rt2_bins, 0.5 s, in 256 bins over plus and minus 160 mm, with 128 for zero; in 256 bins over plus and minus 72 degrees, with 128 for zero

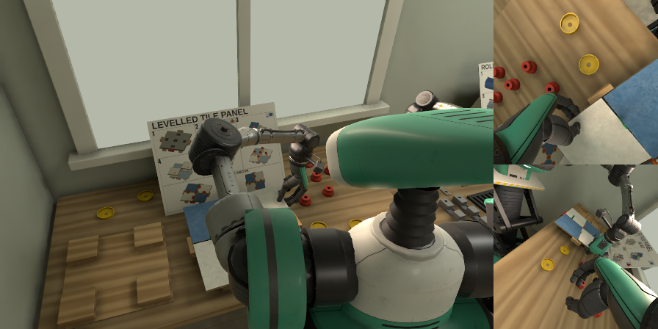R 513 -203 156, 0 0 -100, -24 97 0, 26, tips 15 26 124, 24 68 125, 6 68 125, -10 40 66, -22 39 60. L 491 110 65, -16 70 -69, -20 66 72, 5, tips 14 -47 121, 24 -68 125, 6 -67 126, -10 -43 56, -22 -42 51. Base. Camera -300 258 798, 80 -5 -60, -6 -100 0

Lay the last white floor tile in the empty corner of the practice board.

0 128 128 128 128 128 128 185 128 128 128 128 128 128 128 128 128 128 128 128 128 128 128 129 126 127 128 128 129 255 129 127 128 128 128 128 128 127 128 128 128 128 128 128 128 128 128 128
